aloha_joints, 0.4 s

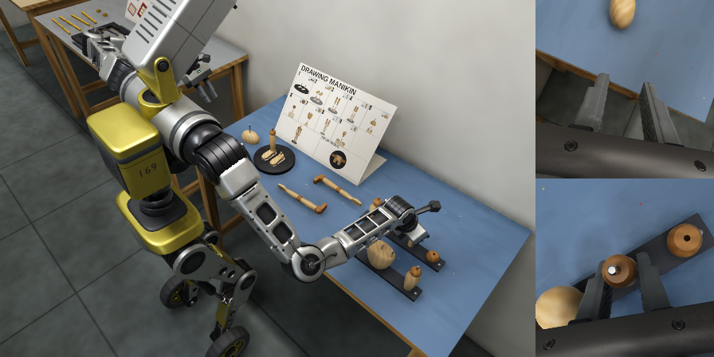R joints 8 46 4 81 -139 62 8, 489 -529 62, 52 -15 -84, -27 -96 0, 25. L joints 47 87 -65 102 -60 58 -76, 383 352 155, 16 -56 -82, -97 -26 -1, 31. Torso joints 416. Base. Camera -257 -738 979, 45 53 -72, 75 -66 -1
[0.814, 1.520, -1.131, 1.772, -1.048, 1.020, -1.318, 0.28, 0.134, 0.809, 0.067, 1.419, -2.428, 1.074, 0.138, 0.22, 0.416, 0.000, 0.000, 0.000]

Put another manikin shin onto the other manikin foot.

[0.814, 1.521, -1.131, 1.772, -1.048, 1.020, -1.318, 0.28, 0.141, 0.852, 0.095, 1.494, -2.404, 1.161, 0.168, 0.14, 0.416, 0.000, 0.000, 0.000]
